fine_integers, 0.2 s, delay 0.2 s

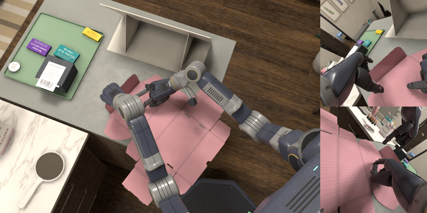R 580 -60 884, 7 17 -98, 43 88 19, 0, tips 33 78 94, 27 109 122, 6 40 64, -10 37 58, -22 37 54. L 659 65 976, 7 0 -100, -100 0 -7, 60, tips 15 5 124, 15 -98 126, 6 -44 75, -10 -40 66, -21 -39 60. Base. Camera 227 223 2096, 26 -22 -94, -64 -77 0
58026,-5955,88373,6998,30138,2882,0,3306,7786,9413,2699,10864,12200,568,4018,6420,-965,3716,5837,-2197,3745,5412,65890,6534,97610,-21864,21841,-818,6034,1545,452,12435,1485,-9788,12610,592,-4376,7479,-970,-3997,6645,-2141,-3922,5986,0,0,0

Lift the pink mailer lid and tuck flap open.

56408,-8322,90052,6774,30356,2122,0,3305,7781,9408,2137,9446,12550,591,4028,6425,-973,3723,5822,-2185,3745,5408,69105,4000,97669,-23439,20021,-794,3462,1615,-1530,10669,1574,-8036,11080,584,-4368,7469,-1016,-4009,6604,-2114,-3925,6031,4,-12,-5
